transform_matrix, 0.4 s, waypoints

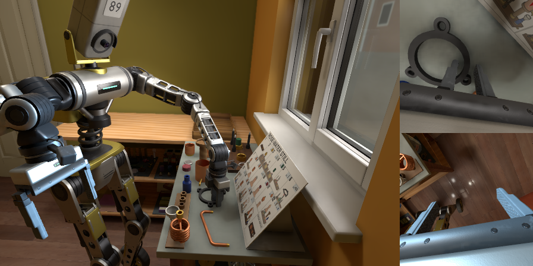R 323 -400 263, 20 0 -98, 0 -100 0, 110. L 517 55 14, 0 0 -100, 68 -74 0, 31. Base. Camera 695 -657 579, -31 88 -36, 94 34 2
right matrix: 0.980 0.004 0.197 0.323 0.004 -1.000 0.001 -0.400 0.197 -0.001 -0.980 0.263; gripper: 0.110
left matrix: 0.737 0.676 0.003 0.517 0.676 -0.737 -0.002 0.055 0.001 0.003 -1.000 0.014; gripper: 0.031
base: 0.000 0.000 0.000

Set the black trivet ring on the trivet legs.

right matrix: 0.980 0.004 0.197 0.323 0.004 -1.000 0.001 -0.400 0.197 0.000 -0.980 0.262
left matrix: 0.731 0.683 0.004 0.517 0.683 -0.731 -0.002 0.055 0.002 0.004 -1.000 0.014; gripper: 0.000
